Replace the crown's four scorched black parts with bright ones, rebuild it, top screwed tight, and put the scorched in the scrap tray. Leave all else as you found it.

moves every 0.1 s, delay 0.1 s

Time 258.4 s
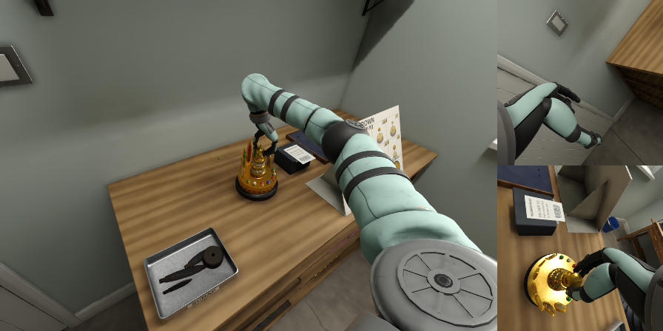C539 R516602398468594512588535468025t513520604i520557605m506557605e552556340 L377562263500600500542500409046t513501604i513420605m505463562e397507169 E465535

R498498497500546500500t502516496i499494498m499493497
R498498497500554500500t503526490i498489496m499488494
R498498497500556500500t503527489i498487496m499487494
R498498497500555500500t503527490i498486496m499485494
R498498498500555500500
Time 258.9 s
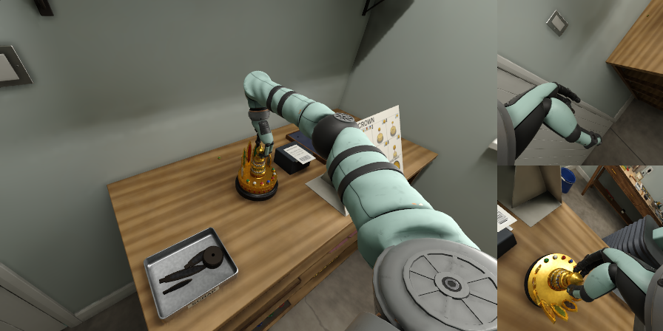C539 R516602398487594532535535413020t513523604i520556605m505556605e546553340 L377562263500600500542500409046t513501604i513420605m505463562e397507169 E465535

R498498498500555500500
R498498499500555500500t503526489e508495500
R499498500500555501500
R499498500500554501500
R499498500500555501500
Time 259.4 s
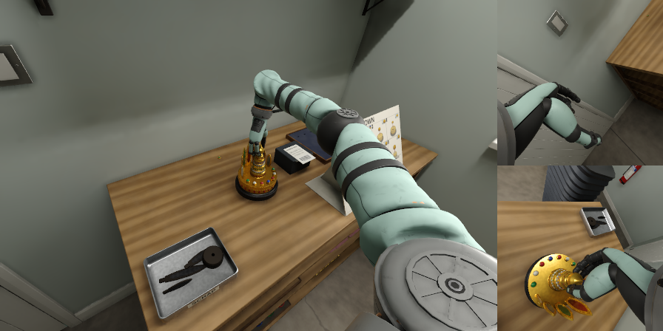C539 R516602398525594525434535434020t513523604i520555605m504556605e553550340 L377562263500600500542500409046t513501604i513420605m505463562e397507169 E465535

R500498501500555501500
R501498501500554500500e520488496
R501498501500555500500
R501498501500555501500
R502498500501555501500
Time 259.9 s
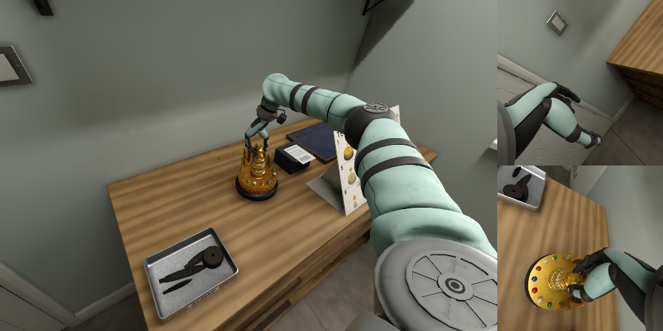C539 R516603398534594494408535516020t513523604i520555605m504556605e562546339 L377562263500600500542500409046t513501604i513420605m505463562e397507169 E465535

R503498500500555500500
R503498499500555500500
R503498499500555499500
R503498498500555499500e494485500
R503498498500555499500
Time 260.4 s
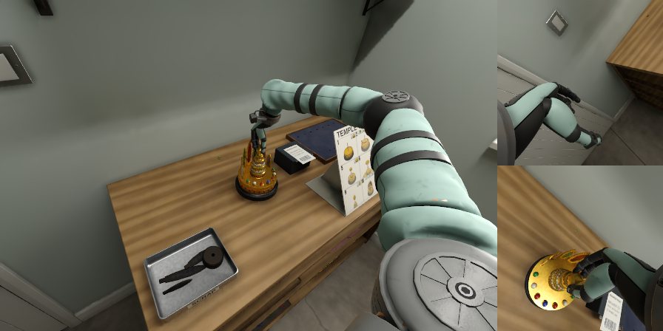C539 R516602398507594466479535591020t513524604i520555605m504556605e566537336 L377562263500600500542500409046t513501604i513420605m505463562e397507168 E465535

R503498497500554499500t502526490
R503498496500555499500
R503498496500555499500
R502498496500555499500
R502498495499555499500e473496503
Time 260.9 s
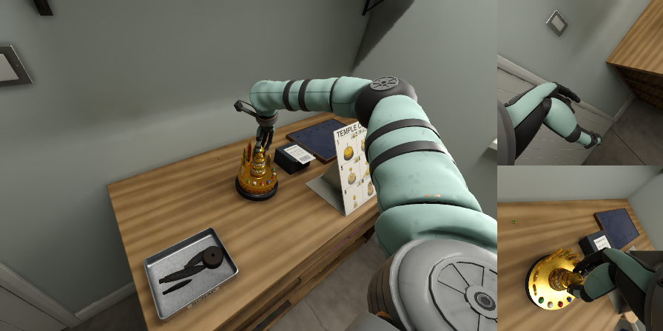C539 R516603398474594477569535563020t513523604i520556605m504556605e558533337 L377562263500600500542500409046t513501604i513420605m505463562e397507168 E465535

R501498495499555499500e472497503
R500498495500551499500e474500502 Le500501502
R500498496500531499500
R500498497499510499500
hold
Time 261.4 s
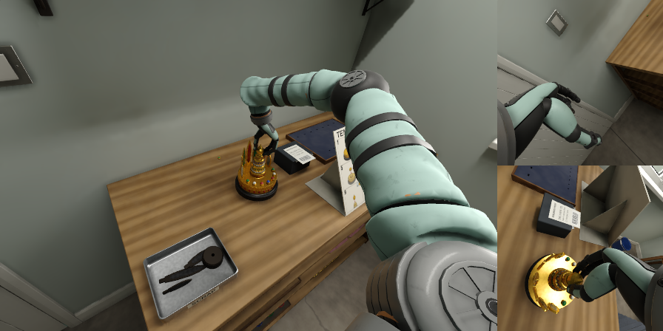C539 R516602398465594503594535494020t513523604i520555605m504556605e549532338 L377562263500600500542500409046t513501604i513420605m505463562e397507168 E465535

hold
R500498498500497500500t501520493i498489497m500489496
R500498498500494500500t500507498i499496499m500496499
R500498498500489500500t500499500i500501500m500501500
R500498499500482500500i500501500m500501500
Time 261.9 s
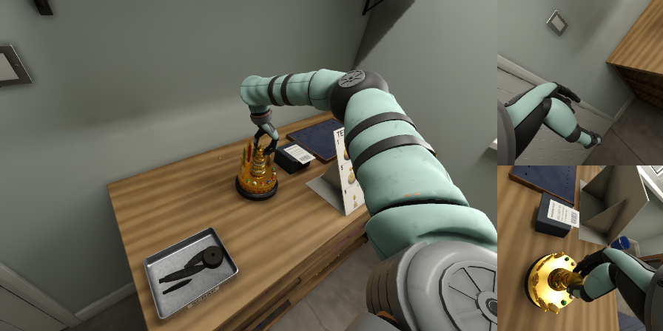C539 R516602398465594502594535496021t514523604i520556605m504556605e549532338 L377562263500600500542500409046t513501604i513420605m505463562e397507168 E465535

R500498500500466500500t499498500i500501500m500502500
R499499500500452500500t499498500i500501500m500502500
R499499501500446500500t499494500i500504500m500505500
R499498501501445500500t499495500i500504499
R499498500501445501500t499497500i500504499m501503499
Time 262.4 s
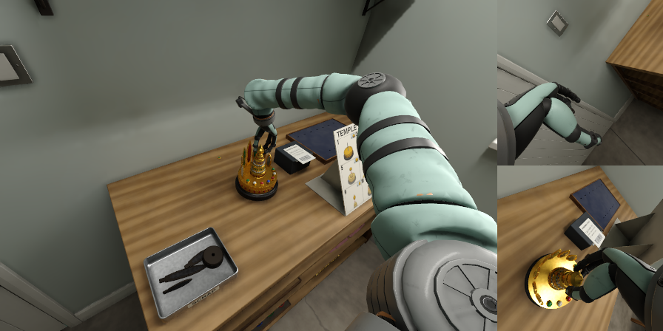C539 R516602398473594478574534558028t513519604i520560606m504560606e557533338 L377562263500600500542500409046t513501604i513420605m505463562e397507169 E465535

R499498500500445501500i500501500m501500500e516506498
R499498500500445500500m501500500
R498498499500446500500
R499499498500446501500i500499500
R499499498500445501500
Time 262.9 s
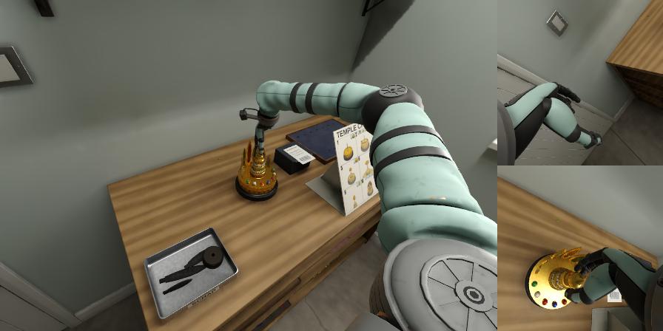C539 R515602398506594466486534593034t513516604i520563605m505562605e566538337 L376562263500600500542500409046t513501604i513420605m505463562e397507169 E465535

R499499498500445500500
R499499497500446500500
R500499497500446500500e488513504
R500499497500445500500
R500498496500445500500
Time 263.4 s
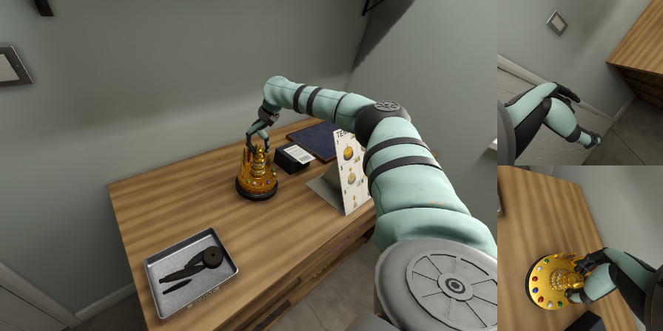C539 R516602398533594491410535525033t513516604i520562605m505562605e562546339 L377562263500600500542500409046t513501604i513420605m505463562e397507169 E465535

R500498496500445500500
R501498496500445500500
R502499496500445500500e472505503
R502499497501445499500e473502502
R502498498501445499500
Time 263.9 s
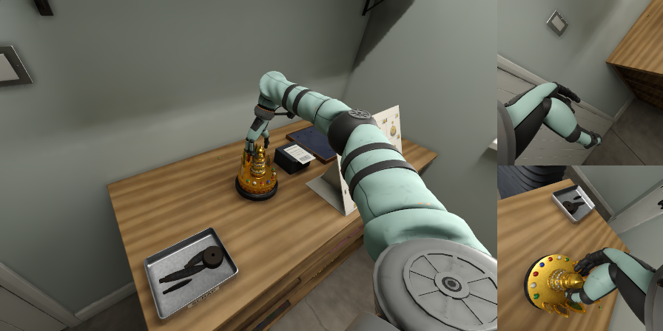C539 R516603398523594524434533433033t513516604i520562605m505562605e550551340 L376562263500600500542500409046t513501604i513420605m505463562e397507169 E465535

R503498497501446499500
R503498498501446499500
R503499499500445499500
R503499499500445499500
R503498499501446499500
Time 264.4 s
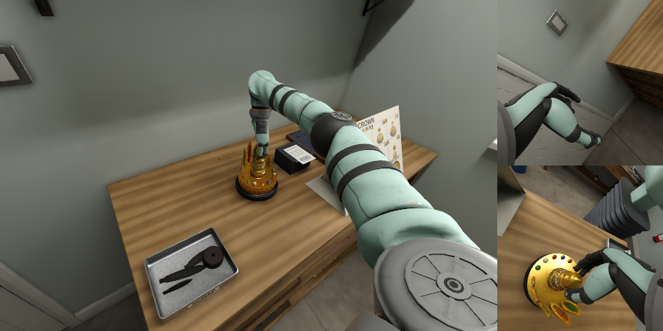C539 R516603398493594533516534407033t513516604i520562605m505562605e545552341 L377562263500600500542500409046t513501604i513420605m505463562e397507169 E465535

R503498500501446499500e510502500
R503498501501446500500
R502498501500449500500
R501498500500469500500
R500499499500490500500
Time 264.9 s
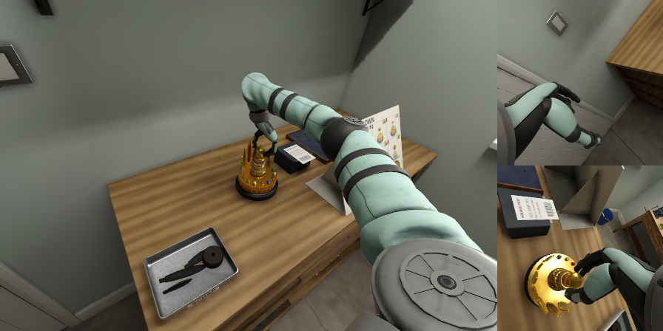C539 R516602398468594512588534466033t513516604i520562605m505562605e552555340 L377562263500600500542500409046t513501604i513420605m505463562e397507169 E465535

hold
R501498499
Rt500502500i500497500m500497500
R501498499501502500500t500504500i500495500m500495500
Rt500504500m500495500
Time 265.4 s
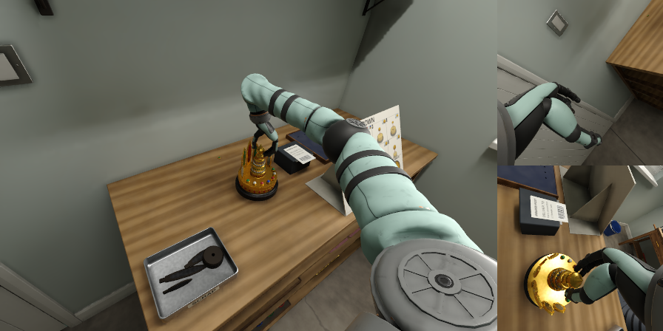C539 R516602398467594509590534474031t513517604i520561605m505561605e553555340 L377562263500600500542500409046t513501604i513420605m505463562e397507169 E465535

R501499498500503500500t500504500i500495500m500495500
R501499498500504500500t500504500i499500500m500499500
R500498499500506500500i500501500
R500498498500512500500t501509498i499495499m500495498
R500498497500529500500t502519494i499488497m500489495
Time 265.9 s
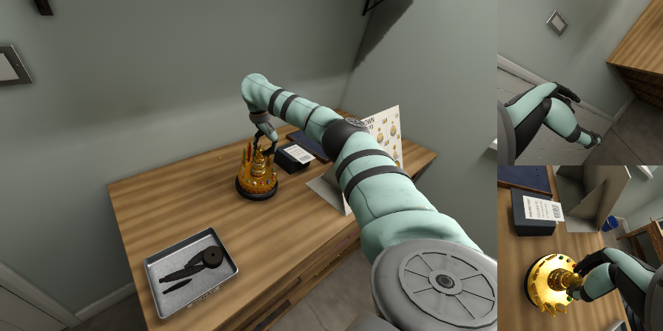C539 R516602398468594513587534465024t512521604i520559605m505558606e552555340 L377562263500600500542500409046t513501604i513420605m505463562e397507169 E465535

R499499497500546501500t504527489i498484495m499485493
R499498498500554501500m499487494
R499498498500555500500t505527489i498485495m499486495
R499498498500555500500
R499498498500555500500
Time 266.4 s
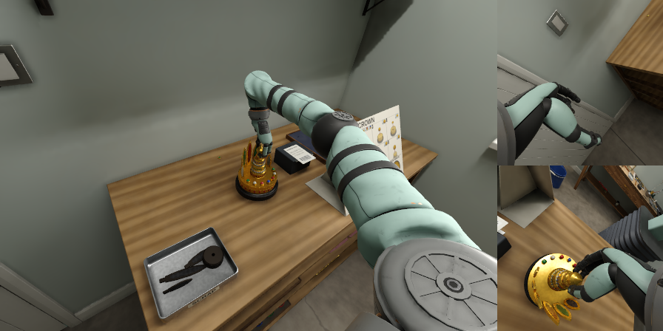C539 R516602398494594534516535408019t511524604i521556605m505555605e546552341 L377562263500600500542500409046t513501604i513420605m505463562e397507169 E465535

R499498499500555500500
R499498499500555501500
R500498500500555501500e515495499
R500498500500555500500
R501498500500555500500
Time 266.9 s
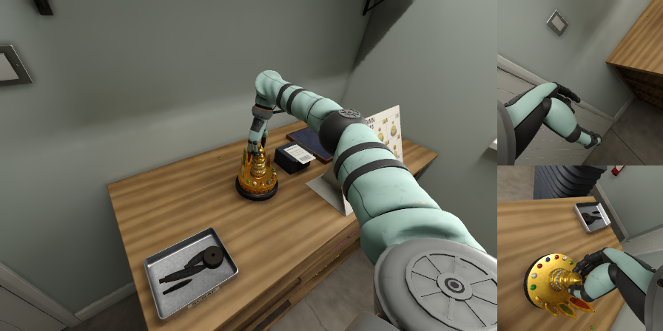C539 R516603398527594521427534441019t511523604i521555605m505555605e552550340 L377562263500600500542500409046t513501604i513420605m505463562e397507168 E465535

R501498500501555501500
R501498500501555500500
R502498500500555500500t507527489e519487495
R502498500500555501500
R502498500501555501500
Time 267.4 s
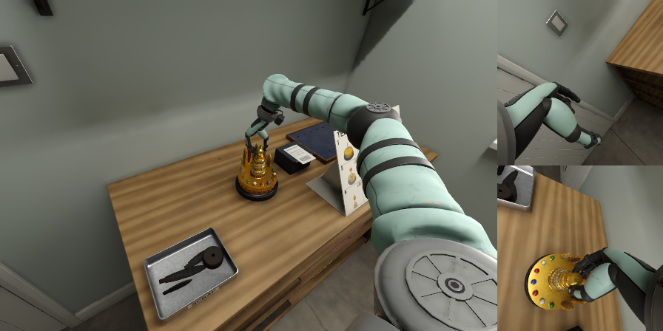C539 R516603398533594490410535525019t511524604i521556605m505555605e562546338 L377562263500600500542500409046t513501604i513420605m505463562e397507168 E465535

R502498499501555500500
R503498498500555500500
R503498498500555500500
R502498498500555500500
R502498497500555500500e489487501 Le500500502
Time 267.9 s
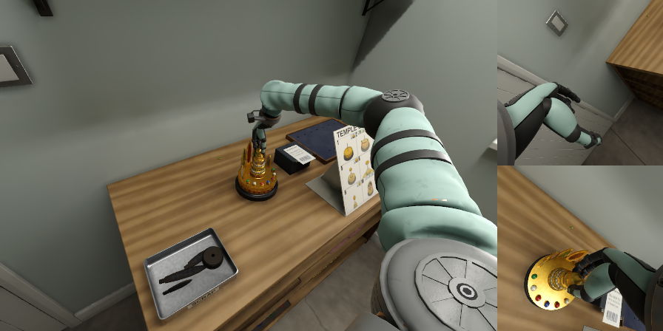C539 R516603398507594466478535591019t512524604i521556605m505555605e567539336 L377562263500600500542500409046t513501604i513420605m505463562e397507168 E465535

R502498497500555499500
R501498497500555499500t506526489i496484494
R501498496500555499500
R501498496500555499500
R501498496500555499500
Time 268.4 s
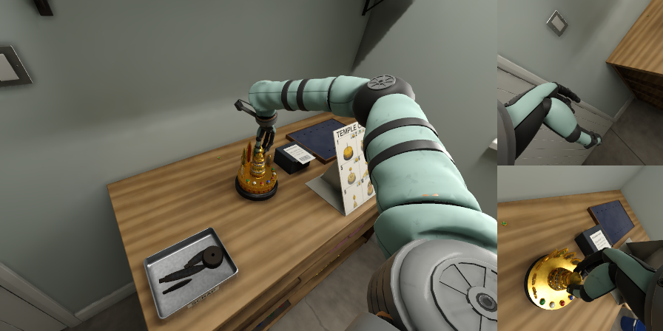C539 R516603398472594480576535555019t514523604i519556605m504554605e558533338 L377562263500600500542500409046t513501604i513420605m505463562e397507169 E465535

R500498496500554500500e472497502
R500498497500551500500
R500498498499532499500
hold
R500498500500501500500
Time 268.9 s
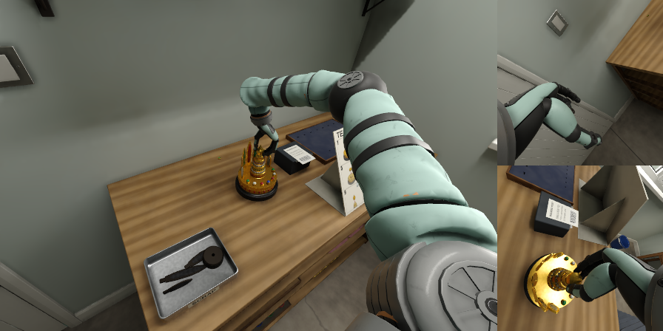C539 R516603398466594502594534493019t514523604i519556605m504554605e549533339 L376562263500600500542500409046t513501604i513420605m505463562e397507169 E465535

hold
R501499499500500500500t503527489i499484495m501488495
hold
hold
hold
R501498500500497500500t501523491i499486496m499490496
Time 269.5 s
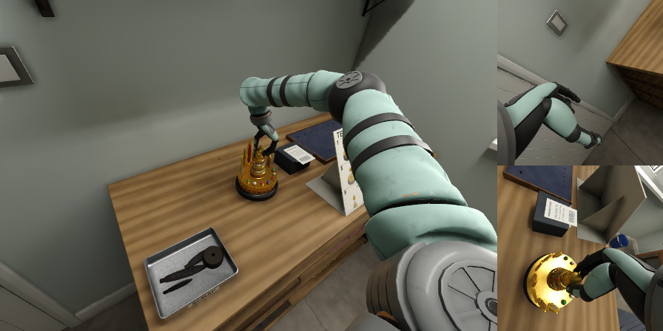C539 R516603398466594503594534492019t514523604i519556605m505554605e549533339 L376562263500600500542500409046t513501604i513420605m505463562e397507169 E465535

R500498501500494500500t500510497i499494498m500496498
R500498501500488501500t500499500i499500500m500501500
R500498501500480501500i499501500
R500499501500465500500t501498500i500502500m500501500
R500499501501450500500t501498500i500502500m500501500
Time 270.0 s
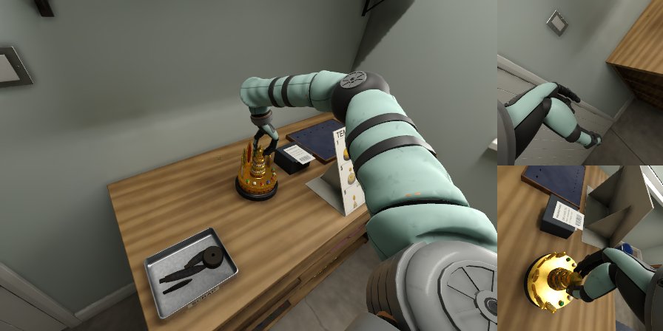C539 R516603398466594497594534508023t514522604i519558605m505556605e550533339 L376562263500600500542500409046t513501604i513420605m505463562e397507169 E465535

R499499501501444501500t501495500i500504500m500504500
R498498501500443501500t499495500i500505499m501506499
R498498501500443500500i501504500m501506499e517506498
R499498500501443500500t499499500i501501500m500503500
R498498499500443500500t499500500i500498500
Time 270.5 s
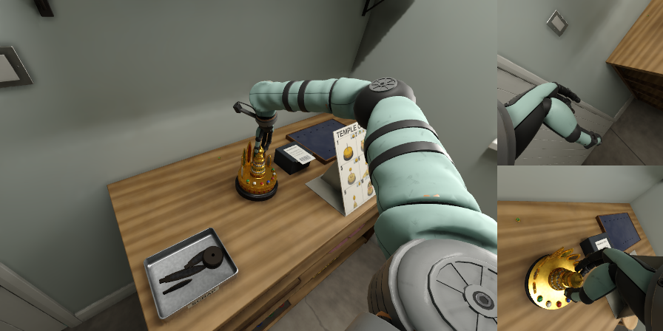C539 R516603398489594468531534589035t514516604i520564605m506563605e563536337 L376562263500600500542500409046t513501604i513420605m505463562e397507169 E465535

R499499498500444500500i500498500m500499500
R499499498500444501500m500499500
R499499498500444501500
R499499498500443500500e494512503
R499499497500443500500
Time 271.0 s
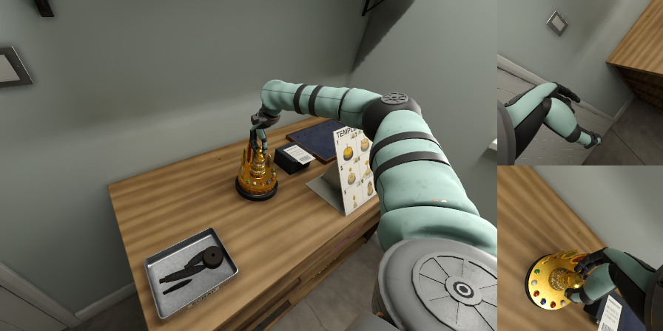C539 R516603398520594473444534576033t513516604i520562605m505562605e567541337 L376562263500600500542500409046t513501604i513420605m505463562e397507169 E465535

R499499496500443500500
R500498496500443500500
R501498496500443500500
R501499496500443500500
R501499497500443499500
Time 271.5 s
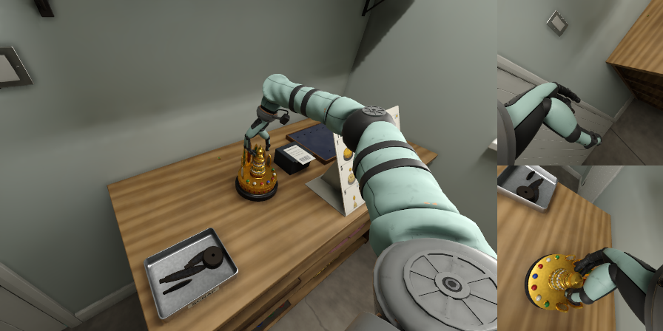C539 R516603398532594509409534475033t513517604i520562605m505562605e557550340 L376562263500600500542500409046t513501604i513420605m505463562e397507169 E465535

R502499497501444499500
R502498497501443499500e475502501
R503498497500447499500
R502498497500468499500
R501498498500489499500
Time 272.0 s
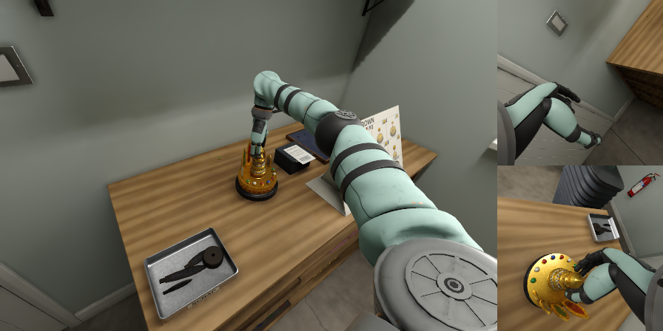C539 R516603398509594532473534410033t513517604i520562605m505562605e547552341 L377562263500600500542500409046t513501604i513420605m505463562e397507169 E465535

hold
hold
R500498499501502499500t500502500i500497500m500497500
R500498499501503500500t500504500i500495500m500495500
R501498498500503500500i500495500m500495500
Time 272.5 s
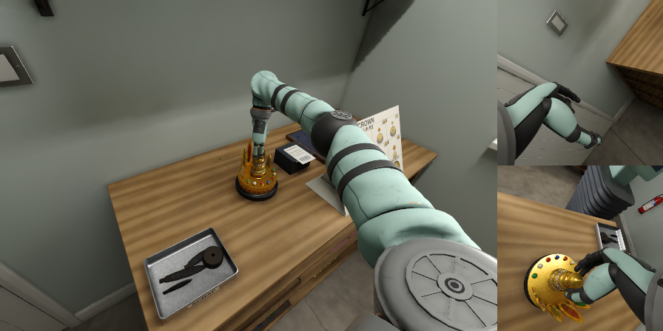C539 R516603398509594533476534409032t513517604i520562605m505562605e546552341 L377562263500600500542500409046t513501604i513420605m505463562e397507169 E465535

R501499498500503500500t500504500i500495500m500495500
R501499499500506500500t500503500i500501500m501500500
R501498499500512500500t500503500i500501500m500501500
R500498500500528500500t500504499i499496499m500496499
R499499500500545500500t501515496i499490498m499490497
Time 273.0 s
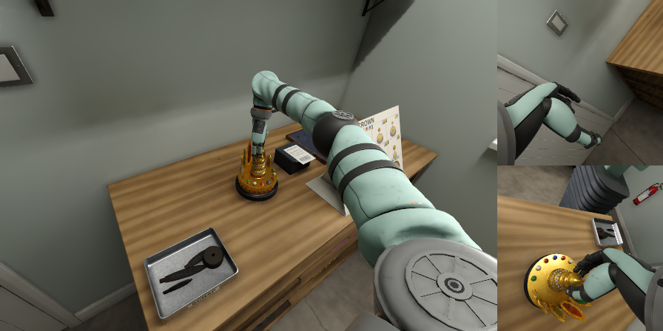C539 R516603398515594531460534415025t513521604i520559605m506559606e548551341 L377562263500600500542500409046t513501604i513420605m505463562e397507169 E465535

R499499500500552500500t503524491i498485496m499485494e519494498
R500498500500554501500t504526490i498485496m499485494
R501498501501554501500t505527489i498485495
R501498501500553500500m500486494
R501498501500554501500
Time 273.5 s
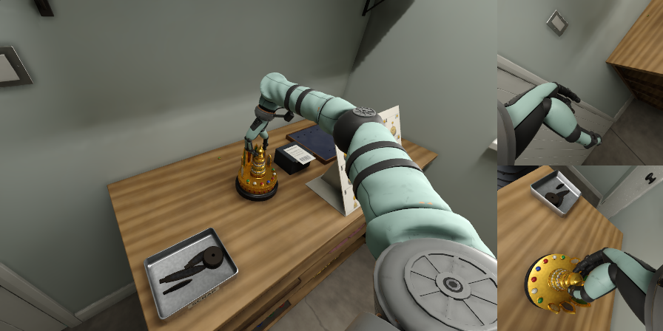C539 R516603398534594509409535478020t511523604i520556605m505555605e558549339 L377562263500600500542500409046t513501604i513420605m505463562e397507169 E465535

R502498500501554501500e518486496
R502498500501553501500
R502498500500553500500
R503498499500554500500
R503498499500554500500
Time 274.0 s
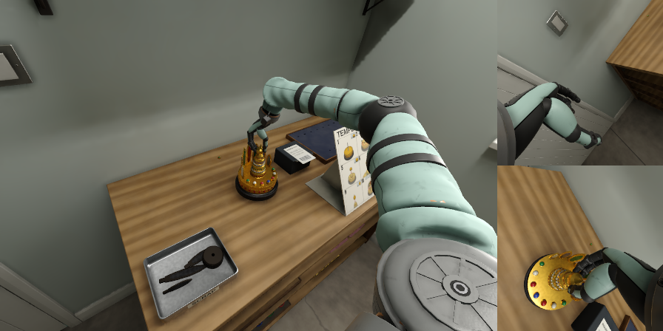C539 R516603398525594476434535566020t511524604i520556605m505556605e566542337 L377562263500600500542500409046t513501604i513420605m505463562e397507168 E465535

R503498498500554500500
R503498498501550500500e492488501
R502498498501531500500t507526490i497484495m499485494
hold
hold
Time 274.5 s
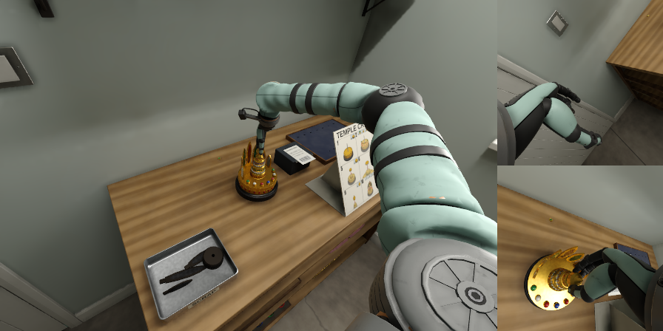C539 R516603398497594467509534594019t511524604i521556605m506556605e565536337 L376563263500600500542500409046t513501604i513420605m505463562e397507169 E465535

hold
R501499498499521500500
R502499497499539500500
R501498497500529500500
hold
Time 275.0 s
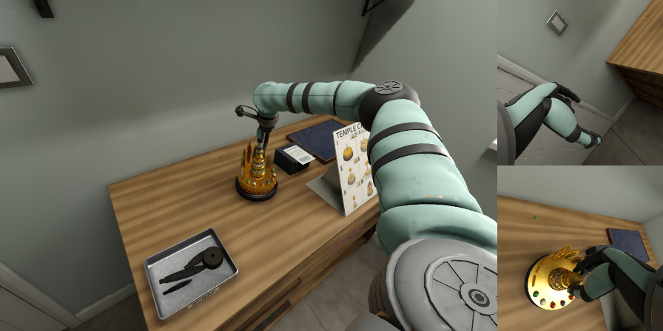C539 R516603398486594468536535587020t512524604i520556606m505555605e562535337 L376563263500600500542500409046t513501604i513420605m505463562e397507169 E465535

R500499498
hold
R500499498500504499500
R501499497500522499500
R501499497500537500500e483495501
